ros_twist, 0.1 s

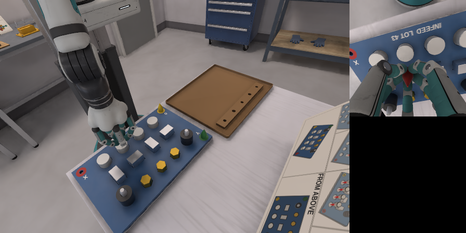R 501 -214 94, 0 1 -100, 94 35 0, 14, tips 0 -16 146, 15 -5 146, 9 13 146, -9 12 147, -14 -5 146. Camera 874 -326 513, -51 48 -71, 74 67 -8

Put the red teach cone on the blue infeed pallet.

twist: {linear: {x: -0.089, y: -0.227, z: -0.009}, angular: {x: 0.00, y: 0.00, z: 0.00}}
gripper: {position: 0.000}
thumb: {thumb_x: 0.000, thumb_y: 0.000, thumb_z: 0.000}
index: {index_x: 0.000, index_y: 0.000, index_z: 0.000}
middle: {middle_x: 0.000, middle_y: 0.000, middle_z: 0.000}
ring: {ring_x: 0.000, ring_y: 0.000, ring_z: 0.000}
little: {little_x: 0.000, little_y: 0.000, little_z: 0.000}
